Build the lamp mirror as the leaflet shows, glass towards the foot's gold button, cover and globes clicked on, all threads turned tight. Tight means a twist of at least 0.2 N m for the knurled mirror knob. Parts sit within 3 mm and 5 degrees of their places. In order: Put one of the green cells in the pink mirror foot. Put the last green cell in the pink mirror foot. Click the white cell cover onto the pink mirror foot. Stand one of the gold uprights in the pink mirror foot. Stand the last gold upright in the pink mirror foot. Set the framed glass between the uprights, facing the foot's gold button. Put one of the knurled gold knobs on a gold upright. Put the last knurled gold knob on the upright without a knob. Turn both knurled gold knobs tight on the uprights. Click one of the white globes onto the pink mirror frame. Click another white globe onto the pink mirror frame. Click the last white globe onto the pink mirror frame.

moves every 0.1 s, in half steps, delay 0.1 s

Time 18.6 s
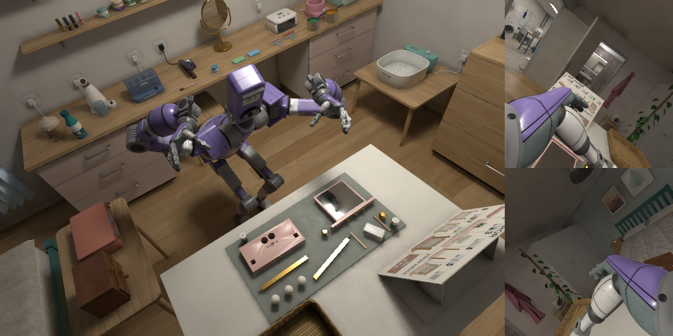C549 R428670415559523423422492438096t515488623i521606624m504606625r487607622e354697473 L544691454461528412410510543096t515512623i521394624m504394625r487393622e569743539

hold
R500498500 L500498500
R498490502e498490502 L498490502e499488506
R498480502e497478505 L498480502e498476512
R498472502e497468505 L498470502e496466515
R498466502e495460505 L498466500e494462515
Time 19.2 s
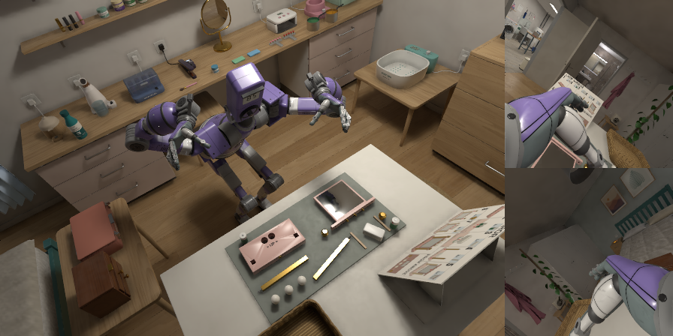C549 R428668415559523423422492438096t515488623i521606624m504606625r487607622e354694474 L544689454461528412410510543096t515512623i521394624m504394625r487393622e569740540

R498458502e495452507 L500458500e492454515
R500452500e497446509 L500450502e492450511
R500448500e498446511 L500448502e493448509
R500452500e498448511 L500452500e493450507
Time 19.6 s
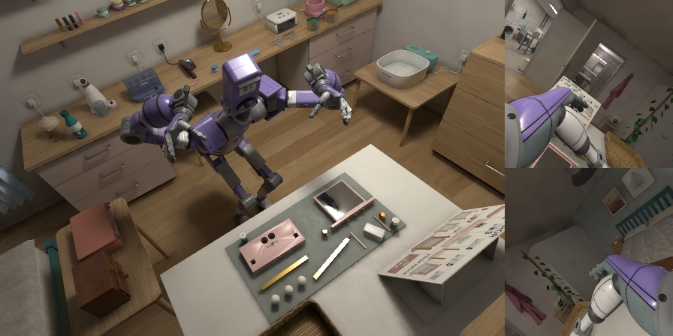C549 R428659416559523423422492438096t515488623i521606624m504606625r487607622e353684475 L544679455461528412410510543096t515512623i521394624m504394625r487393622e568730543

R500456500498500498500e497452507 L500454500e493454509
R500458500e497454505 L500458500498500498500e493458509
R500458500e497454507 L500458500e493458509
R500462500e499454506 L500462500500500500500e495460507
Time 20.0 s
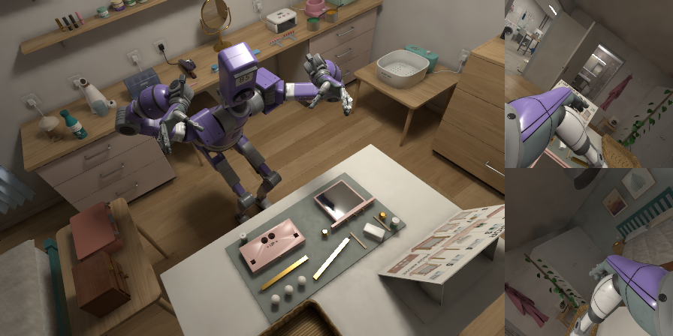C549 R428649416559522422422492438096t515488623i521606624m504606625r487607622e353674477 L544669455461528412411511543096t515512623i521394624m504394625r487393622e566720545

R500458500e499454506 L500460500e495456505
R500460500e499456504 L500460498e495458505
R500462500e499456504 L500462500e495460505
R500460500e499454506 L500458500e495458505
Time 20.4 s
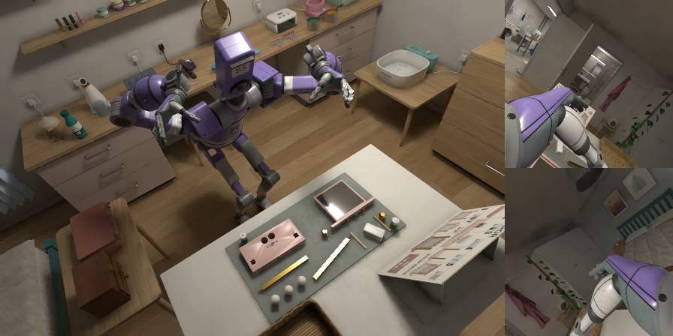C549 R428640416559522422422492438096t515488623i521606624m504606625r487607622e353664478 L544661455461528412411511543096t515512623i521394624m504394625r487393622e565711546

R500454500e501452506 L500454500e495454505
R500456500e501454506 L500456500e495454505
R500460500e501456504 L500462500e497460505
R500458500e499456504 L502458500e497458505
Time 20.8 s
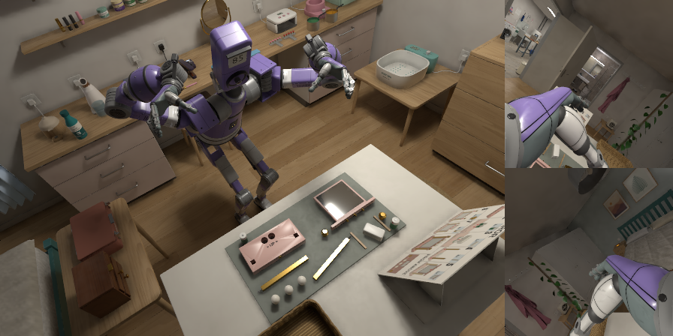C549 R428631416559522422422492438096t515488623i521606624m504606625r487607622e353654479 L544651455461528412411511543096t515512623i521394624m504394625r487393622e564701547

R500458500e499454504 L500458500e497456505
R500454500e501452506 L500454500e495452505
R500458500e499454506 L500458500e497456505
R500458500e499454506 L500458500e495456505
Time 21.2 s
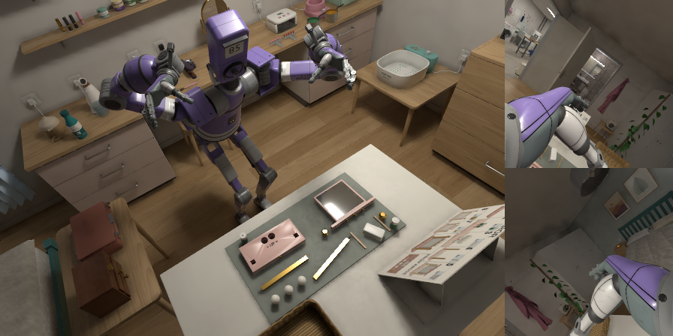C549 R428622416559522422422492438096t515488623i521606624m504606625r487607622e352644481 L544642455461528412411511543096t515512623i521394624m504394625r487393622e563692548

R500456500e499454506 L500458500e495456505
R500456500e499452506 L500454500e495454505
R500456500e499452506 L500456500e495454505
R500458500e499452506 L500456500e495454507
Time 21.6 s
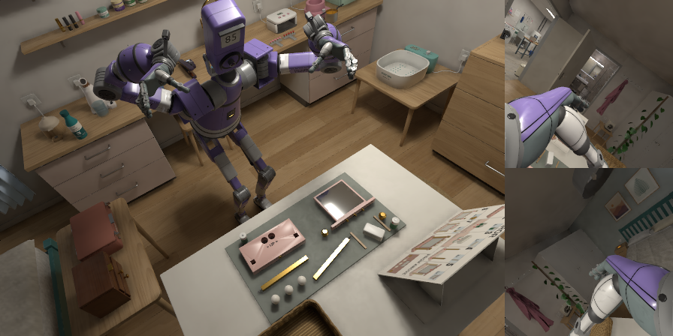C549 R428612416559522422422492438096t515488623i521606624m504606625r487607622e352634482 L544633455461528412411511543096t515512623i521394624m504394625r487393622e562683549

R500460500e499454506 L500460500e495456507
R500462500e497454505 L500462500e493458509
R500464500e497450505 L502464500e494458511
R502468498e495448505 L502468500e492460515
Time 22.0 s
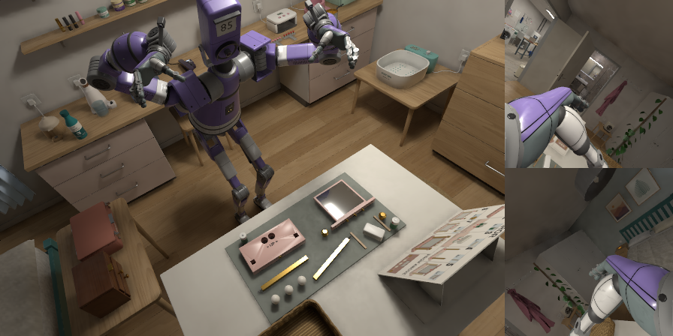C549 R428603416559522422422491438096t515488623i521606624m504606625r487607622e352624483 L544624455461528412411511544096t515512623i521394624m504394625r487393622e561673550

R502476498e497456505 L502478498e494468513
R502484498502500502500e498470502 L502488498e495480509
R504496497e502486500 L504498497502500502500
R502500498 L502500498
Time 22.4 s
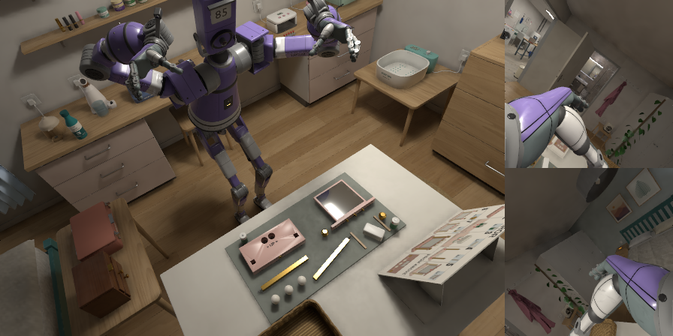C549 R428598415559522423422492438096t515488623i521606624m504606625r487607622e351615484 L544619454461528412411511543096t515512623i521394624m504394625r487393622e560666553

R500498500
hold
hold
hold
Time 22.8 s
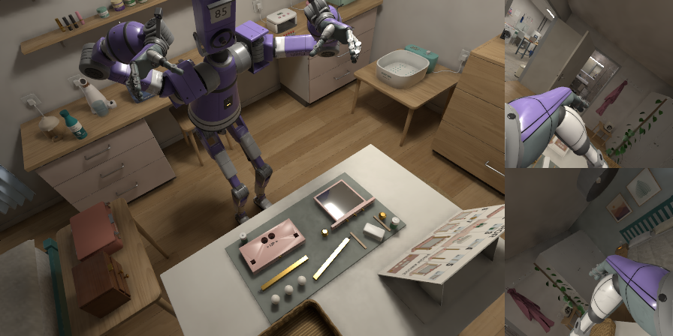C549 R429599415559523423422492438096t515488623i521606624m504606625r487607622e352615484 L544620454461529413411510544096t515512623i521394624m504394625r487393622e559666553

B505498498
B515494494
B529489489
B541485484
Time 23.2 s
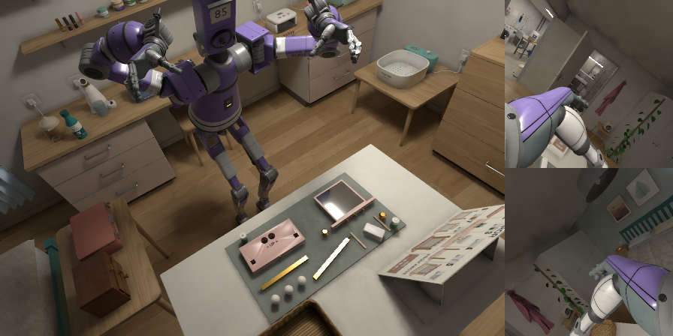C549 R428598413558522422421491439096t515488623i521606624m504606625r487607622e352615482 L544619450460528413411510544096t515512623i521394624m504394625r487393622e560666549

B551481481
B557479478
B557478478
B554479479
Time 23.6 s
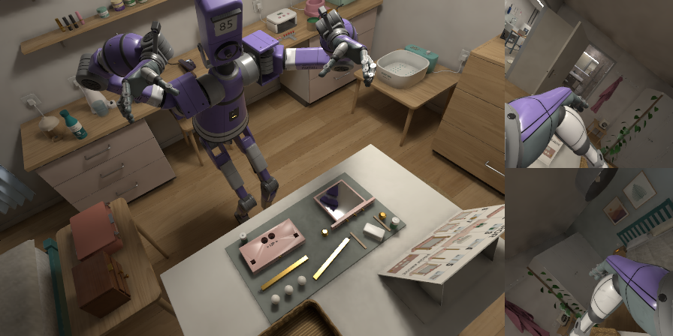C549 R429598389554523419418492443096t515488623i521606624m504606625r487607622e356615466 L547620420455529416414510550096t515512623i521394624m504394625r487393622e568666522

B548482481
B539485484
B526490490
L498496511 B514495495
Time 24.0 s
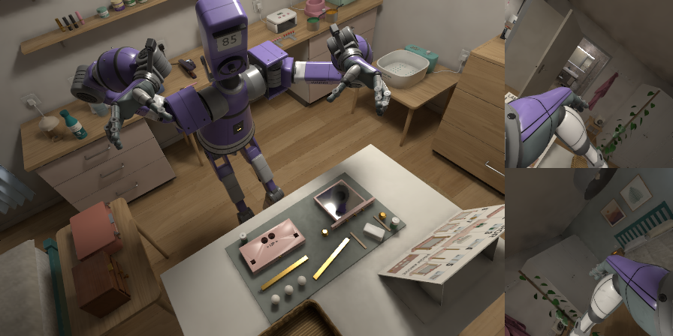C549 R428599370549523416415492448096t515488623i521606624m504606625r487607622e359615450 L547620394450529418417510554096t515512623i521394624m504394625r487393622e574666494

hold
hold
hold
hold
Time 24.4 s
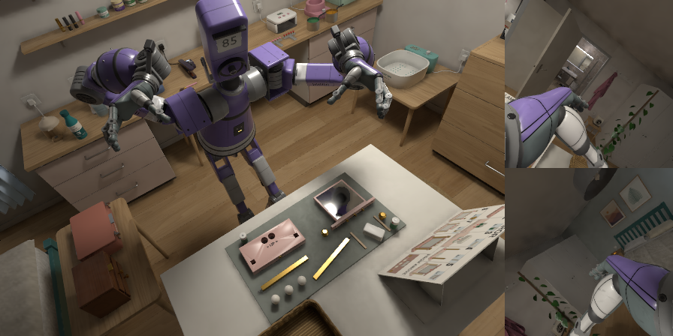C549 R427598370549523416415492448096t515488623i521606624m504606625r487607622e360615447 L547619394450528418417510555096t515512623i521394624m504394625r487393622e575666489

hold
hold
hold
hold
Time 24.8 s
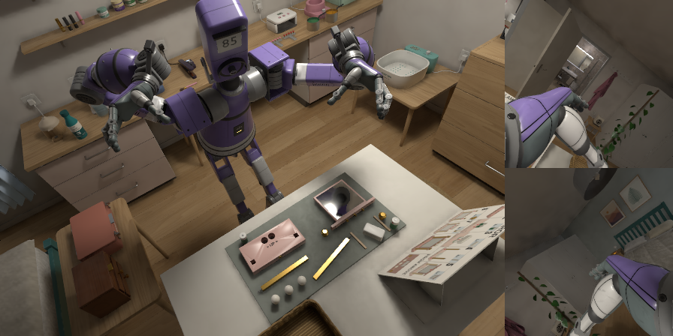C549 R427598369549523416415492448096t515488623i521606624m504606625r487607622e360615447 L547620393450528418417510555096t515512623i521394624m504394625r487393622e575666489

L498502498500502502500
L489506496499506508500
L477510494499512516500e500508500
L462514490501518528500e500508502
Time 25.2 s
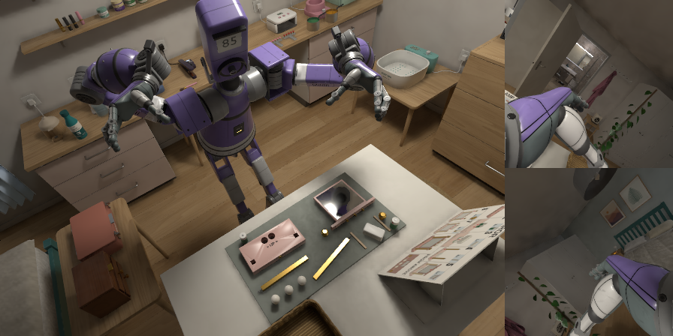C549 R427598369549523416415492448096t515488623i521606624m504606625r487607622e360615447 L545620393446526420418507557096t515512623i521394624m504394625r487393622e575667489

L448520490501526540500e500514502
L438522490501532555500e498522500
L430522493505536570500e498528498
L427516498510540584500e498530498
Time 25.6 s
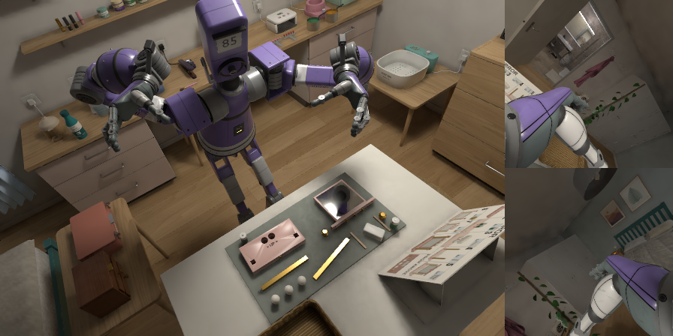C549 R427598369549523416415492448096t515488623i521606624m504606625r487607622e360615447 L533623391426505433433481572096t515512623i521394624m504394625r487393622e575670489

L434514503514542597500e496536499
L448504506517542607500e497536505
L464502506525542617500e495538505
L488504500533540628500e493542505
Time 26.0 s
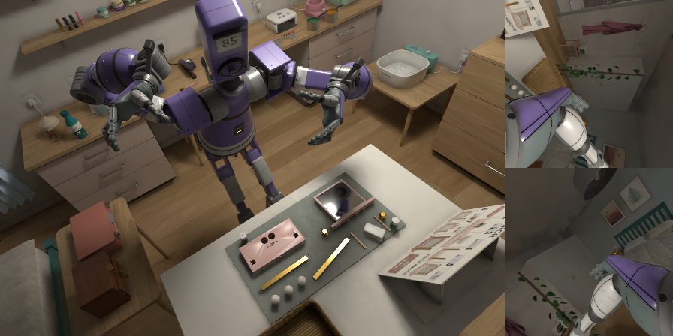C549 R427598369549523416415492448096t515488623i521606624m504606625r487607622e360615447 L520624392424453454488441580096t515512623i521394624m504394625r487393622e574677489

L513508490541536637500e491544506
L539522479546532642500e491546508
L558544468551530648500e489546510
L572570460553524647500
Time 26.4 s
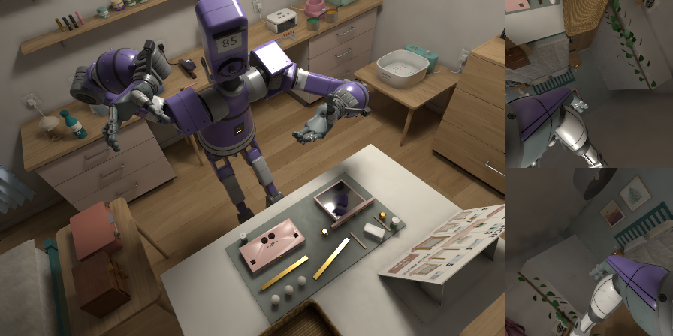C549 R427599369549523416415492448096t515488623i521606624m504606625r487607622e360615447 L527626389485418445569451553096t515512623i521394624m504394625r487393622e572686491

L577600453556518647500
L573634454558512645500
L565658461557506641500
L546674474556498631500
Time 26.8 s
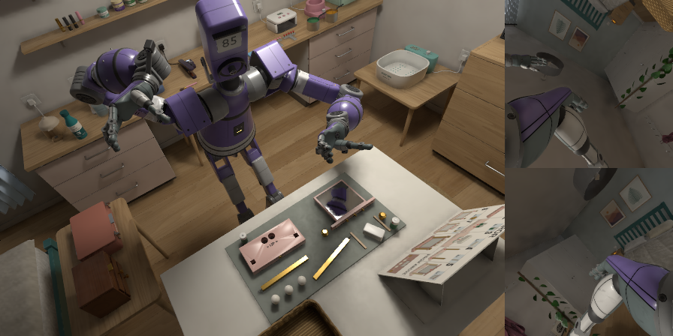C549 R427598369549523416415492448096t515488623i521606624m504606625r487607622e360615447 L545651378545468417588527538096t515512623i521394624m504394625r487393622e570695493

L529678489554492619500e488532516
L513682504555488611500e491524518
R500500500 L501670518550484597500e490522516
L488654528548482583500e490522514
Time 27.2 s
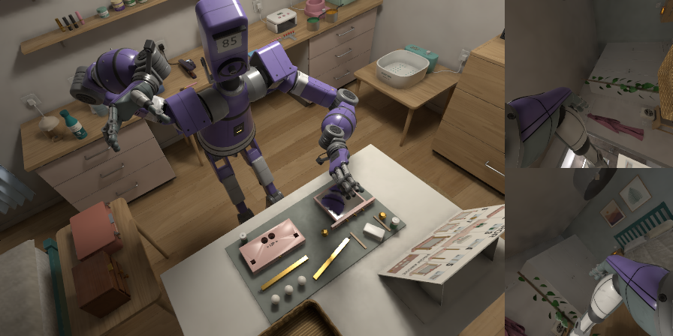C549 R427598369549523416415492448096t515488623i521606624m504606625r487607622e360615447 L550692377545544422542567562096t515512623i521394624m504394625r487393622e567703497

L481632533542482568500e492518511
L481602532535484553500
L482576527527488538500
L487548520518492525500
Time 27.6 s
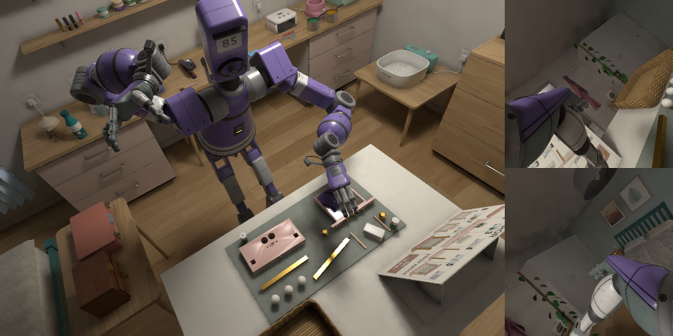C549 R427598369549523416415492448096t515488623i521606624m504606625r487607622e360615447 L546719385524580445502556583096t515512623i521394624m504394625r487393622e565707500

L492526511510496513500
hold
hold
L500498500500500500500
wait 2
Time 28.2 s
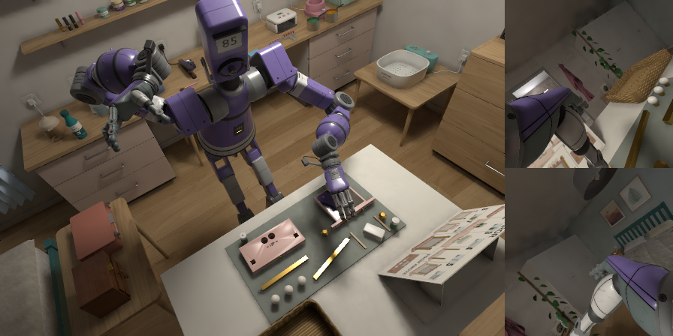C549 R427598369549523416415492448096t515488623i521606624m504606625r487607622e360615447 L544725387518585451495551586096t515512623i521394624m504394625r487393622e564709500

R503508495503496495500
R508524487510490488500e492510489
R517544477519484479500e489518482
R526560471529478467500e485528472
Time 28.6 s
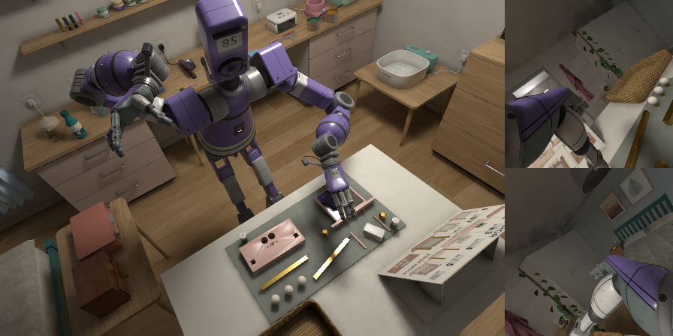C549 R429602367554524419417499444096t515488623i521606624m504606625r487607622e359616446 L544724387518585451495551586096t515512623i521394624m504394625r487393622e564709500

R539578467539470453500e481540460
R550584472545466442500e478548453
R565590479555462428500e478560443
R577588487563462417500e481570436
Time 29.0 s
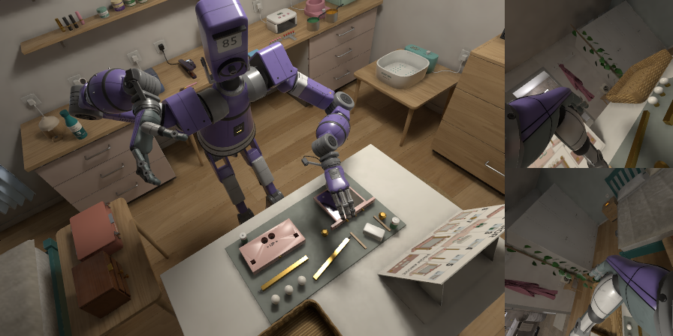C549 R439618362578520441439545434096t515488623i521606624m504606625r487607622e355623438 L544724387518585451495551586096t515512623i521394624m504394625r487393622e564709500

R586580496574462407500e487580431
R589564502582466397500e492590428
R585546502592472392500e502598427
R580532495603476388500e514604425
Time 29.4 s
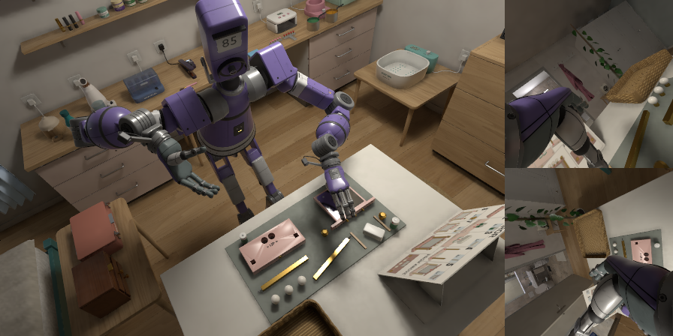C549 R458632362592481465507595468096t515488623i521606624m504606625r487607622e352640424 L544724387518585451495551586096t515512623i521394624m504394625r487393622e564709500

R572526482613482388500
R565532465622488393500
R561548450629494400500
R561574439633498411500
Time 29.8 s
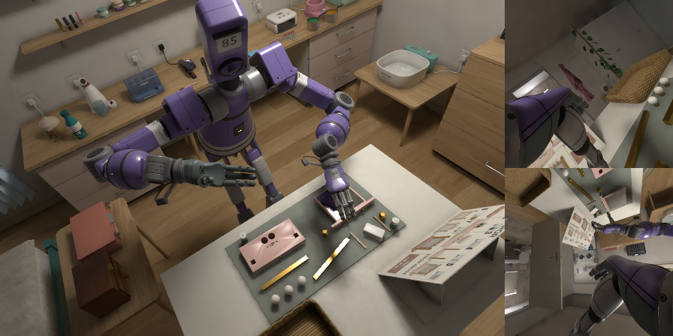C549 R471637356566453442574551543096t515488623i521606624m504606625r487607622e357662409 L544724387518585451495551586096t515512623i521394624m504394625r487393622e564709500

R567606440638502425500e567598451
R577636453638504439500
R587662474634506454500
R592672503624508467500
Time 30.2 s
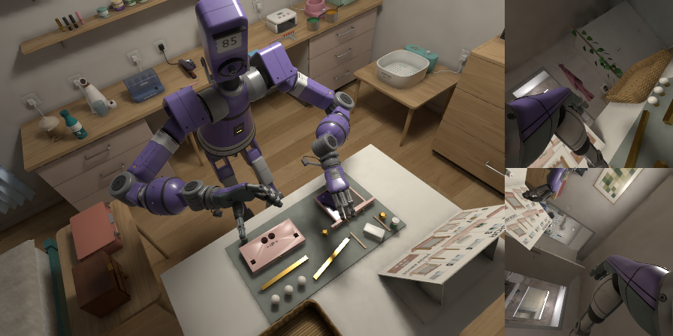C549 R486663343549500413579457544096t515488623i521606624m504606625r487607622e371684398 L544724387518585451495551586096t515512623i521394624m504394625r487393622e564709500

R591674534615508483500
R587666561605506495500e575554488
R577650575591504501500e569542491
R561626573574506506500e562536496
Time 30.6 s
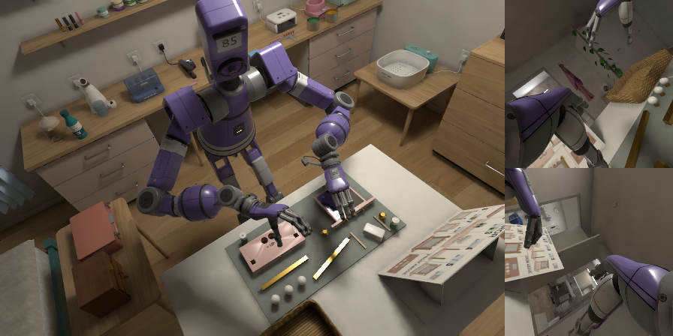C549 R505701353548560436573432491096t515488623i521606624m504606625r487607622e388700394 L544724387518585451495551586096t515512623i521394624m504394625r487393622e564709500

R543598562555506511500
R528572546538506512500
R517550530524504510500
R511530518513502508500
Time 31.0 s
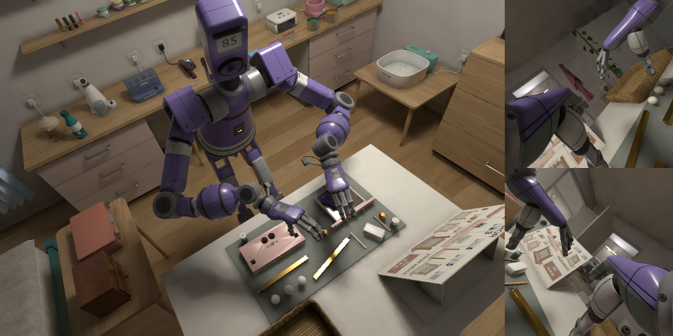C549 R513722365540583461576446464096t515488623i521606624m504606625r487607622e399707394 L544724387518585451495551586096t515512623i521394624m504394625r487393622e564709500

hold
R500502502
R498500500500500500500
hold
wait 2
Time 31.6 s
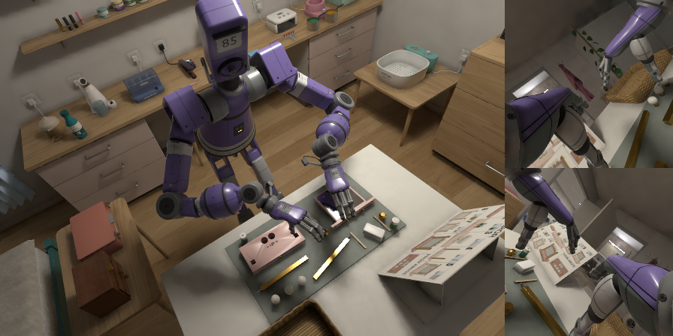C549 R514725367538585464577449461096t515488623i521606624m504606625r487607622e402709394 L544724387518585451495551586096t515512623i521394624m504394625r487393622e564709500

Li501500500r500513501
Li502500500m501500500r500540494
Li502500500m502500500r502560468
Lm502500500r503549451
Lr503522454
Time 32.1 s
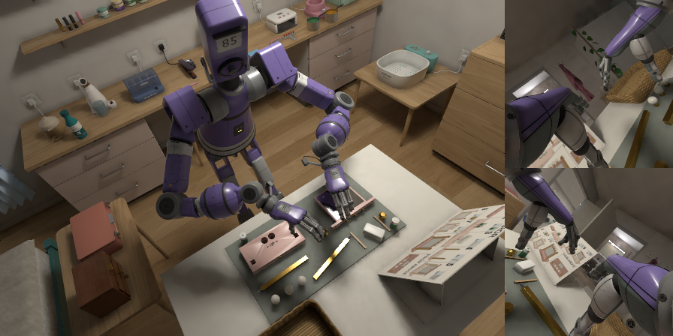C549 R514725367538585464577449461096t515488623i521606624m504606625r487607622e402709394 L544724387518585451495551586096t515512623i523395624m505394625r487438612e564709500

hold
Lr500500492
Lt500499500i500503501m500501500r500500498
R495484497 L486504502502506498500t500494501i500510501m500507500
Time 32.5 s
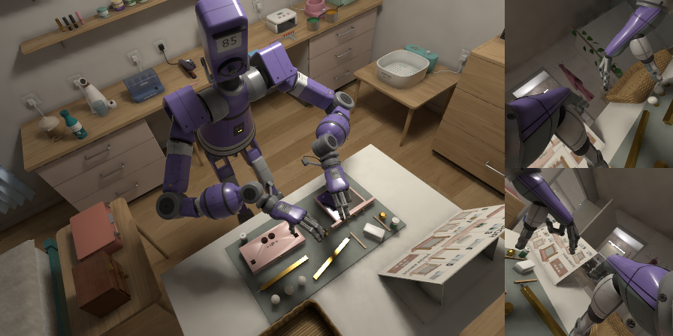C549 R514725367538585464577449461096t515488623i521606624m504606625r487607622e402709394 L544724387518585451495551586096t515512623i523394624m506394625r490460567e564709500

R489460492500502502500 L464512506504516497500t500489501i500514501m500512500
R480436487 L442516507507524495500t500485501i501512500m500512500
R475422486499502504500e486450474 L428520508509530492500t500487500i501511500m500512500e504490487
R471414482e486444474 L416522508507534491500t500488500i500511500m500512500e503490481
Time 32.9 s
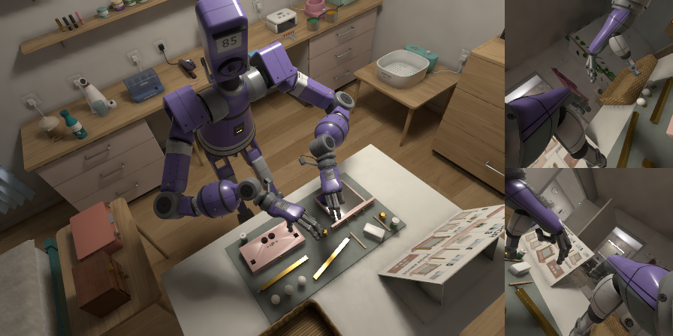C549 R511717366537586464577450461096t515488623i521606624m504606625r487607622e401705392 L537727388515586452505548588079t515501624i523409626m506405625r490460566e564708500

R468412481498502502500e484444478 L414522508507536491500t500487500i500511500m500512500e500494478
R470416481498502502500 L414522508509534490500t500494500i500504500m500510500e497496472
R473418482496502503500 L414518506509534490500t500496500i500503500m500505500
R477430483 L412518504507536491500t500501500m500501500
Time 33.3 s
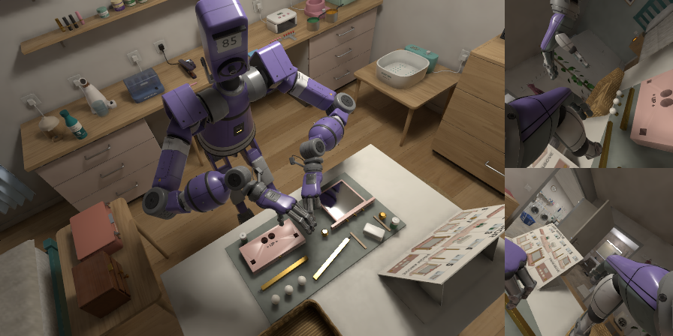C549 R505699362535586462578451460096t515488623i521606624m504606625r487607622e397693387 L519731390509588453530542585051t515486624i524421626m506420625r490460566e564707495

R484448486 L411518502507536491500t501486498i499509499m500506498r500500498
R490470489 L411518500506534489500t500498500i500501500m500501500r499500500
L411516500506534489500r500500501
L413514500504534489500r500500501
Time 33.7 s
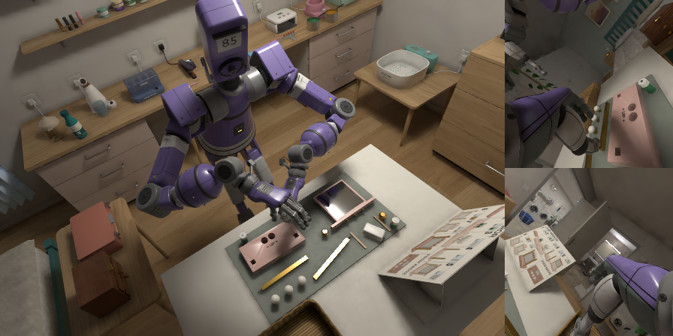C549 R501687359534586461578451460096t515488623i521606624m504606625r487607622e396687385 L500735391505590456555535576038t516479624i523426625m506425624r490460565e561706485

L413512498504534489500
L411514498504534489500
L411514498504534489500
L406516497504534487500e460478428
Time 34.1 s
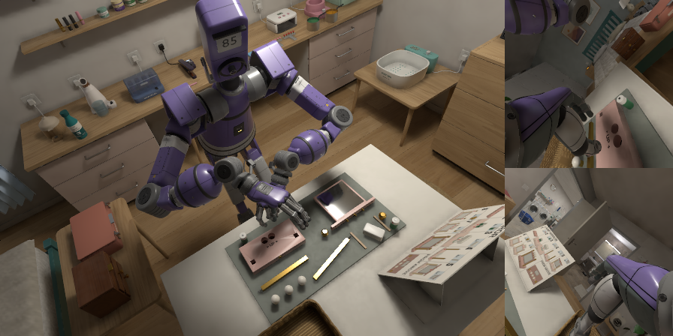C549 R501687359534586461578451460096t515488623i521606624m504606625r487607622e396687385 L481738391502591458575527561046t515484624i524423626m506423625r490460566e556705473

L410518494502534488500
L418522493502532489500
L430528493502530489500
L452532494501522492500
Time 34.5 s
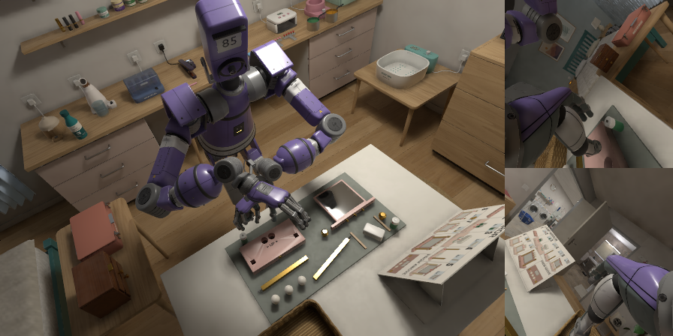C549 R501687359534586461578451460096t515488623i521606624m504606625r487607622e396687385 L461743390500592460590518541046t515484624i524423626m506423625r490460566e546701458

L477534494499512496500
L493524497500504500500
L500512500
hold
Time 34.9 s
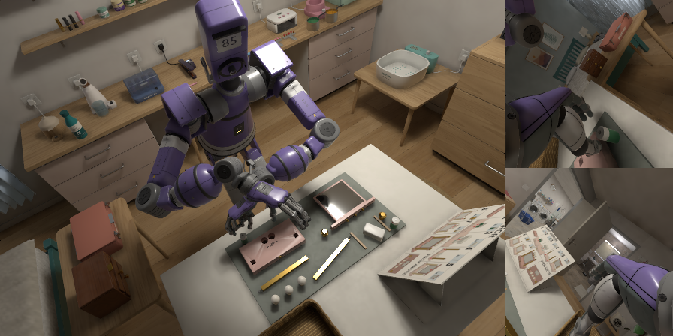C549 R501687359534586461578451460096t515488623i521606624m504606625r487607622e396687385 L455749388499592460594514531046t515484624i524423626m506423625r490460566e540700453

R500500500
hold
hold
L499520496t500495500i500504500m500504500
L497538492t500494500i500505500m500505500
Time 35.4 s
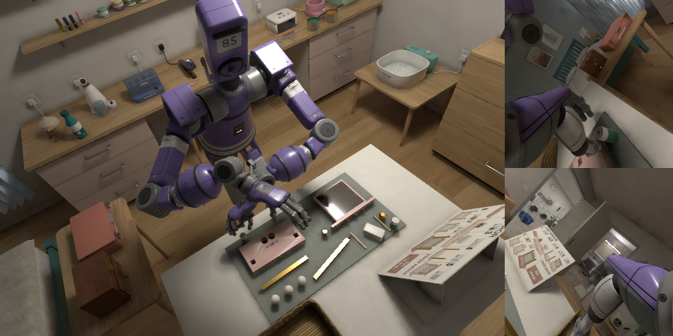C549 R501687359534586461578451460096t515488623i521606624m504606625r487607622e396687385 L455749389499592460594514531046t515484624i524423626m506423625r490460566e540701454

L497542492t500494500i500506500m500505500
L499532494t500495500i500506500m500505500
L501518496t500496500i500506500m500505500
Lt500496500i500506500m500505500
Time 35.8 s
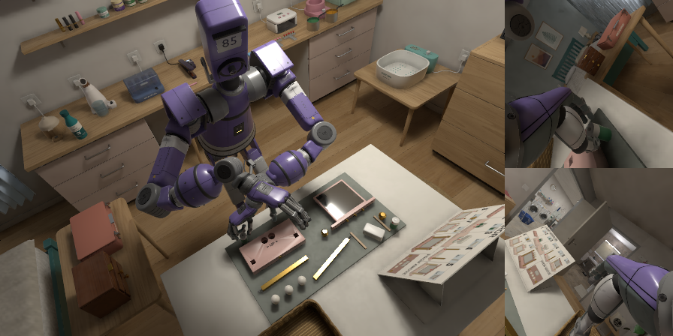C549 R501687359534586461578451460096t515488623i521606624m504606625r487607622e396687385 L454757387499592460594514531033t515477624i524430626m506429625r490460566e538704454

Lt500496500i500506500m500505500
Lt500495500i500506500m500505500
Lt500495500i500506500m500505500
Lt500500499i500501500m500505500
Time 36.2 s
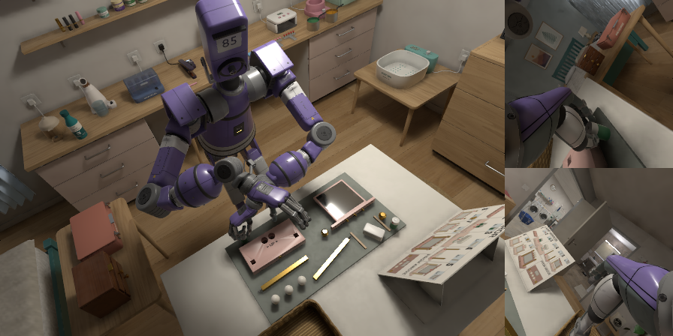C549 R501687359534586461578451460096t515488623i521606624m504606625r487607622e396687385 L454758387499592460594514531022t515473625i524437626m506435625r490460566e538704454

Lt501491497i499505498m500504498r500500499
Lt502481494i498509496m500507496r500500497
Lt502473491i498512495m500509495
Lt502475492i498512496r500500497
